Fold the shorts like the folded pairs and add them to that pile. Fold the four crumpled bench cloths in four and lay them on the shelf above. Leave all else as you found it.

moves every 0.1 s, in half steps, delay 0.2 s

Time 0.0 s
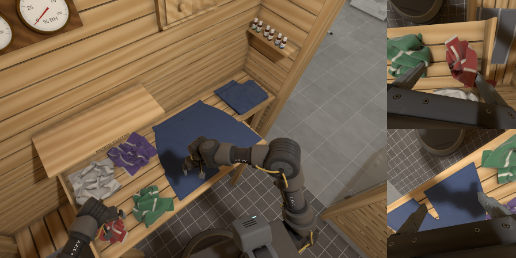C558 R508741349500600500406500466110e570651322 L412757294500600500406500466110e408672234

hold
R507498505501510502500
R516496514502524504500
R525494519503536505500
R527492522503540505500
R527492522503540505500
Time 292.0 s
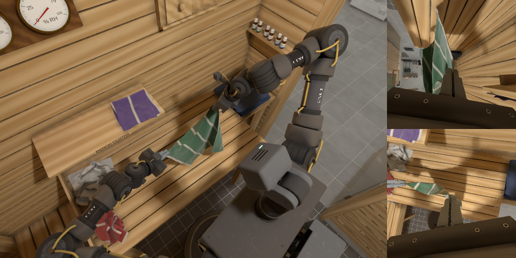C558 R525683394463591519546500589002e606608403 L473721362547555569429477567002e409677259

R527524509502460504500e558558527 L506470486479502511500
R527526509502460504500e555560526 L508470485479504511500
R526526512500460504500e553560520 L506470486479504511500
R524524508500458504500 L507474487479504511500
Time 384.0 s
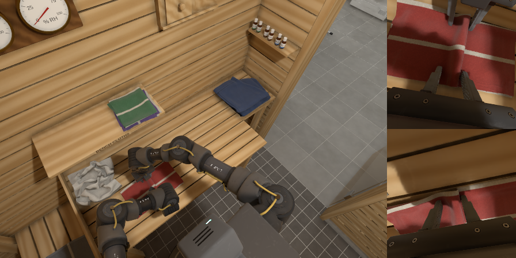C558 R438794357497600503578500562040e493695351 L457793333466584543578500562040e430703289

R499504503500500500493 L498508501499500498493
hold
hold
hold
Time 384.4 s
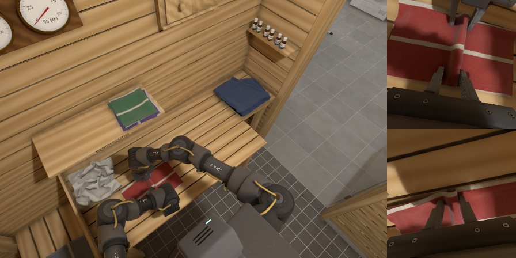C558 R438794357497600503578500562033e493695351 L457793333466583543578500562033e430703289

R501504502500500500493 L498506501497500499493
hold
R498504501
L498506501
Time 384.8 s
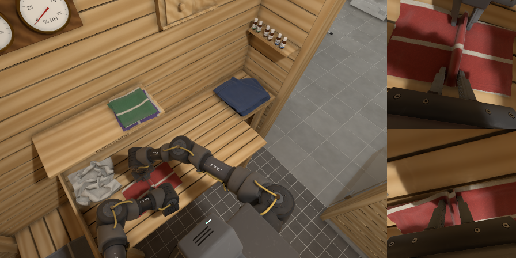C558 R438794357497600503578500562026e493695351 L457793333466584543578500562027e430703289

hold
hold
R501504502500500500493 L498506501500500500492
R499504503
hold
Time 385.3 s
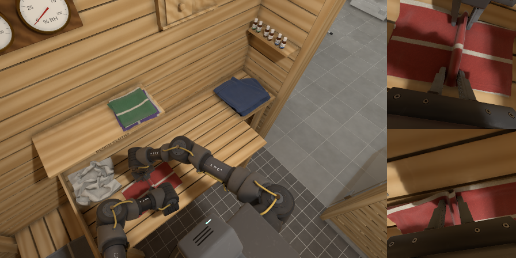C558 R438794357497600503578500562026e493695351 L457793333466584542578500562026e430703289

hold
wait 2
R500504500499500498493 L498506501499500498493
hold
R498504501500500500500 L498506501500500500493
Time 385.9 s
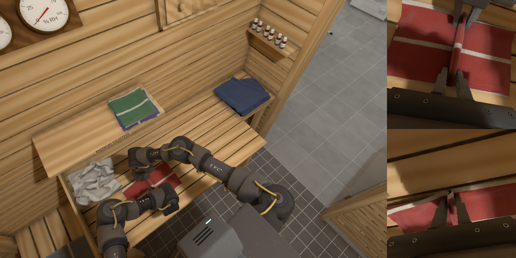C558 R438794357497600503578500562019e493695351 L457793333466584543578500562019e430703289

L498506501500500500493
L497506499500500500508
hold
hold
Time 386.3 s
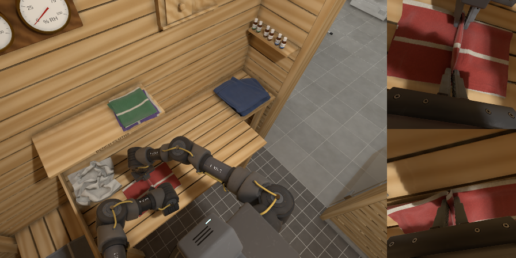C558 R438794357498600503578500562013e492695350 L457793333466583543578500562005e430703289

R498502501 L498500501500500500500
hold
hold
hold
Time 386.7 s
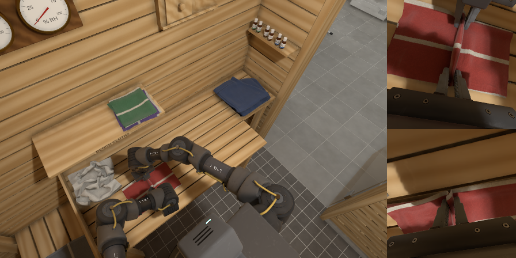C558 R438794357498600503578500562013e492695350 L457793333466583543578500562013e430703289

hold
R500502500500500500495 L500502500500500500495
R500504500500500500493 L500504500500500500493
R500504500500500500493 L500504500500500500493
R500504500500500500495
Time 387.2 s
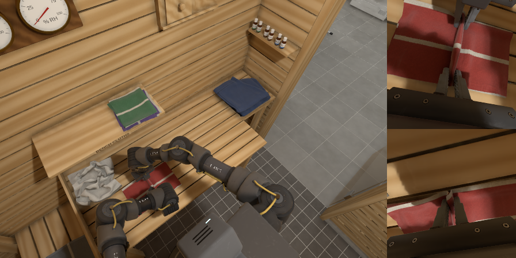C558 R438794357498600503578500562013e492695350 L457793333466583543578500562013e430703289

hold
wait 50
R498486501 L500486500
R498470501 L502470499
R499456503500502500500 L502458499500502500500
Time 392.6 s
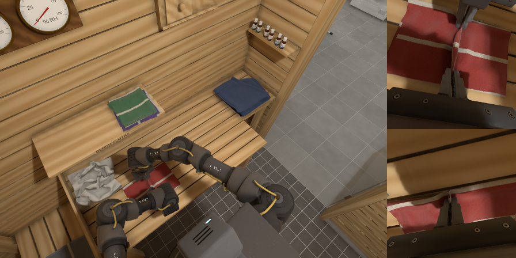C558 R438794357498600503578500563004e492695350 L457793333466583544578500562004e430703289

R500456500500504500500 L501456497500504500500e496460511
R501456497500504500500 L501456493500504500500e499444516
R502456495500506500500 L500456491500504500500e503434519
R504458496500506500500 L499458489500506500500e501436515
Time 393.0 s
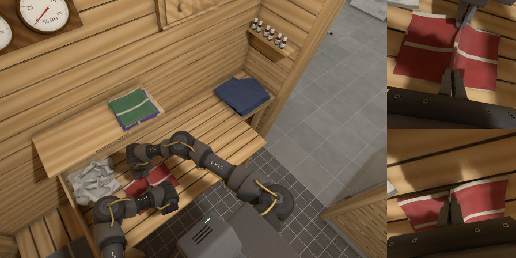C558 R438786357498600503579500561004e493690353 L457785333467583544579500561004e429698290

R504460496 L496462488e496450509
R503474496500502500500 L496474493
R501488497500502500500 L498490496497500499500
hold
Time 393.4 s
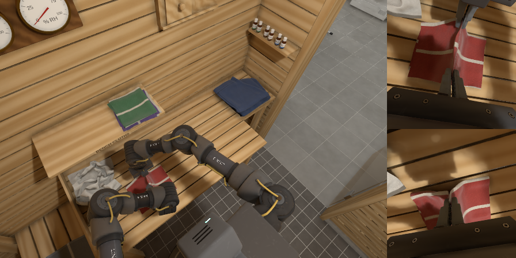C558 R439778356498600503581500559004e495685356 L456777331468583546581499558004e429686293

L500500500
hold
hold
R505464497500512500500 L498462487500514500500e494442501
R512428492500524500500e512442519 L493428477500526500500e472408494
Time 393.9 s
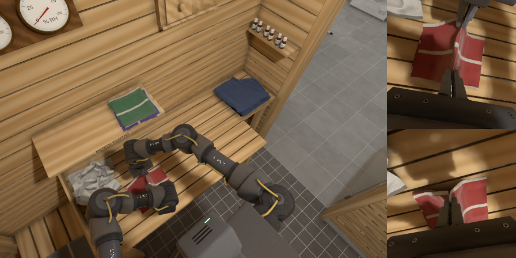C558 R438778356498600503581500558004e495684357 L456776331468584545581500558004e428685293

R515412490501534502500e518420522 L487414471500534500500
R521424487500536500500e515428517 L487428471500536500500
R521440489500538500500e517442516 L484442477500538500500
R521450492500540500500e514448511 L481452480500538500500
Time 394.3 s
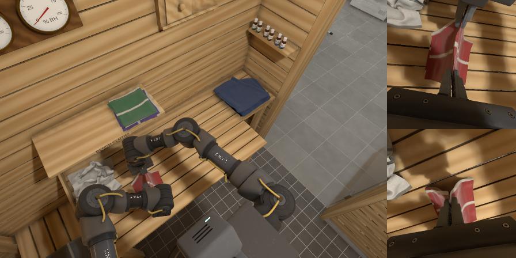C558 R440767355498600503588501547004e497675360 L455766327475583549589500546004e423672291

R525456492500540500500e517454512 L479456481499540498500e403486428
R527454491499540498500e516452510 L479454481500540500500e403498419
R529454486499540498500e517452507 L479456479500540500500e407500412
R526456485500540500500e515454504 L480456479500540500500e418494413
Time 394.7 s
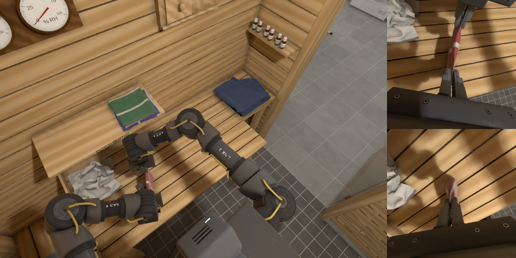C558 R445757353498600503598501522004e501664363 L452755323488583554598500522004e407664281

R523458484501540502500e516460505 L481456480500540500500e429490412
R519458484501540502500e514462502 L483458484501540502500e439490419
R516460483502538504500e513460500 L480460488503540505500e451490424
R515462481503538505500e513462500 L479462493505540506500e460492429
